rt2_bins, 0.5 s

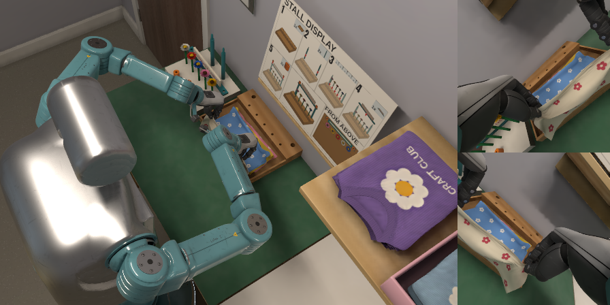R 514 43 129, 0 0 -100, 100 0 0, 0, tips 14 34 123, 21 45 124, 5 44 124. L 515 234 117, -1 0 -100, -100 0 1, 0, tips 12 -41 125, 22 -49 125, 4 -51 126. Base. Camera 64 -550 1399, 28 42 -86, 85 -53 2

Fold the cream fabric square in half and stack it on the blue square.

0 130 128 123 128 128 128 255 128 128 128 128 128 128 128 128 128 129 128 124 128 128 128 255 128 128 128 128 128 128 128 128 128 128 128 128
